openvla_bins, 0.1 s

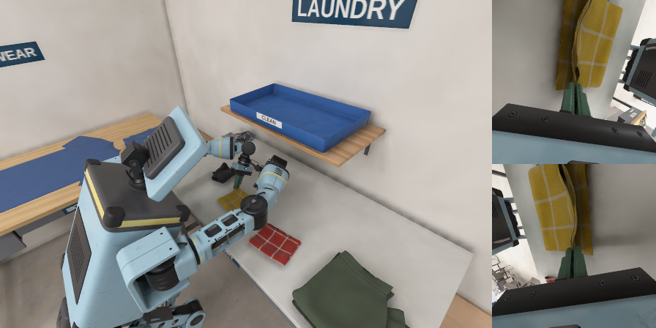R 47 179 1142, -45 84 29, 60 4 80, 2. L -49 117 1237, -30 94 13, -71 -13 -69, 3. Base. Camera 860, -6 -80 -59

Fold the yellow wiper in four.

128 129 128 127 127 129 0 128 129 129 127 128 129 8 128 128 128
